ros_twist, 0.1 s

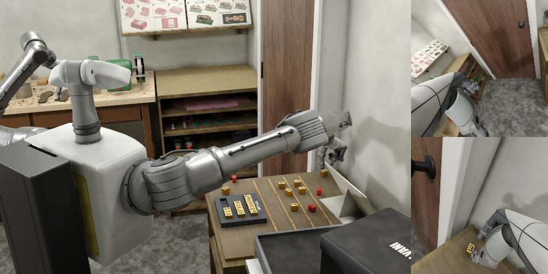R 871 -255 67, 7 19 -98, 93 -36 0, 15, tips 15 29 134, 16 73 135, 7 47 80, -11 44 71. L 380 558 338, 0 0 -100, -100 0 0, 104, tips 9 10 133, 25 -112 135, 6 -113 135, -11 -113 131. Camera -526 -882 823, 70 60 -39, 64 -77 -5

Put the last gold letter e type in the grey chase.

right_twist: {linear: {x: 0.003, y: 0.036, z: -0.097}, angular: {x: 0.02, y: -0.06, z: 0.09}}
right_gripper: {position: 0.015}
right_thumb: {thumb_x: 0.000, thumb_y: 0.000, thumb_z: 0.000}
right_index: {index_x: 0.000, index_y: 0.000, index_z: 0.000}
right_middle: {middle_x: 0.000, middle_y: 0.000, middle_z: 0.000}
right_ring: {ring_x: 0.000, ring_y: 0.000, ring_z: 0.000}
left_twist: {linear: {x: 0.000, y: 0.000, z: 0.000}, angular: {x: 0.00, y: 0.00, z: 0.00}}
left_gripper: {position: 0.104}
left_thumb: {thumb_x: 0.000, thumb_y: 0.000, thumb_z: 0.000}
left_index: {index_x: 0.000, index_y: 0.000, index_z: 0.000}
left_middle: {middle_x: 0.000, middle_y: 0.000, middle_z: 0.000}
left_ring: {ring_x: 0.000, ring_y: 0.000, ring_z: 0.000}
